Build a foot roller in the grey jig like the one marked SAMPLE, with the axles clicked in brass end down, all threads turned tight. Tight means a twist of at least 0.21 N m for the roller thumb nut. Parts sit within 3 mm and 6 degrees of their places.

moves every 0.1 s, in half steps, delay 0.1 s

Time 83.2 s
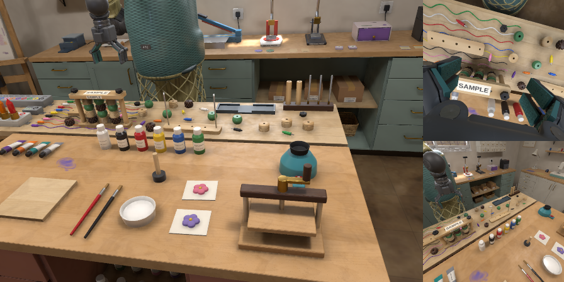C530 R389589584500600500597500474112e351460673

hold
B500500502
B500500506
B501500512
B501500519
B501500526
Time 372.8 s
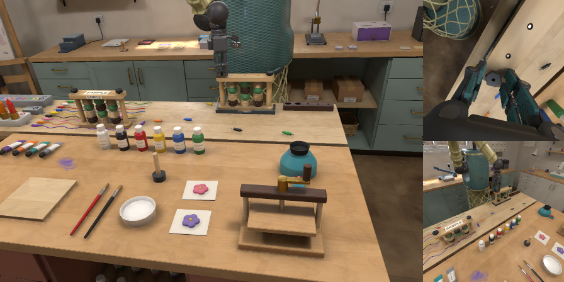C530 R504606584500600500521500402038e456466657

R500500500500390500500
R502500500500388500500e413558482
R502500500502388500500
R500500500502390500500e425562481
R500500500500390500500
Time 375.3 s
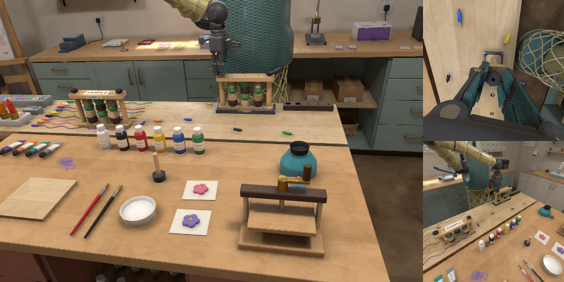C530 R504606584500600500553500585028e411504646

R500502500500612500500e541446514
R500502500500610502500e547446513
R500502500500612502500
R500502500500612502500e559440516
R500502500500612502500
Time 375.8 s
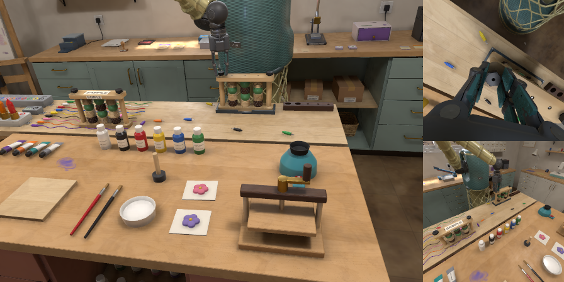C530 R504606584500600500600500497028e423489650

R500502500500612502500e571440515
R500502500500612502500
R500502500500612502500e585442518
R500502500500612502500
R500502500500612502500e597450517
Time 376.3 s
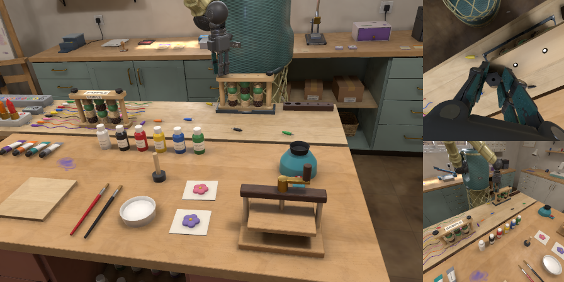C530 R504606584501600500547500412028e441474655

R500502500500612502500
R500502500500610502500e603458516
R500502500500610502500
R500502500500612502500e607470514
R500502500500612502500
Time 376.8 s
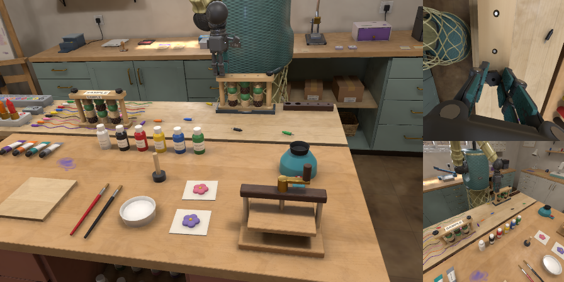C530 R504606584501600500447501415028e467462660

R500502500500590502500
R500502500500546502500
hold
hold
R500500500500500500500
